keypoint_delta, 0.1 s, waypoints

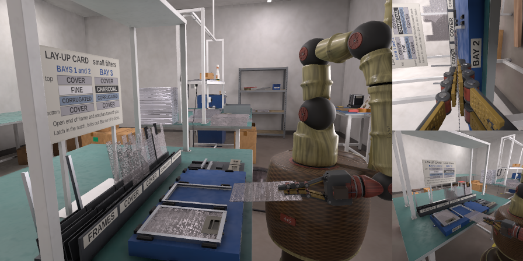R 263 318 741, -97 12 23, 12 99 -3, 0. Base. Camera 1152, 0 17 98, 100 2 0

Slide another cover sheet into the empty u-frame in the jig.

R515546490504475511500475511 B500500499
